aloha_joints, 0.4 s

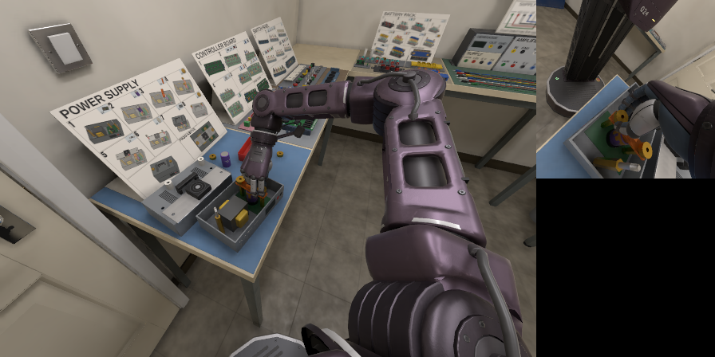R joints 111 51 -124 90 141 -81 -106, 429 -209 86, -1 0 -100, -64 77 1, 17, tips 12 24 104, 20 53 105, 5 53 105, -9 36 47, -18 35 42. Torso joints 600. Base. Head -31 46. Camera 121 -43 483, 60 -36 -72, -51 -86 0
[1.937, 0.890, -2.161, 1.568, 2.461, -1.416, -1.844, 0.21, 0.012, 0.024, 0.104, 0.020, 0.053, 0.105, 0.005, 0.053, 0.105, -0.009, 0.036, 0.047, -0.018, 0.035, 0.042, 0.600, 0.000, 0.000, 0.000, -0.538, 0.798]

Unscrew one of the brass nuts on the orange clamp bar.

[1.993, 1.009, -2.175, 1.685, 2.440, -1.220, -1.536, 0.26, 0.013, 0.021, 0.104, 0.020, 0.056, 0.105, 0.004, 0.056, 0.105, -0.008, 0.035, 0.047, -0.018, 0.035, 0.043, 0.600, 0.000, 0.000, 0.000, -0.537, 0.798]
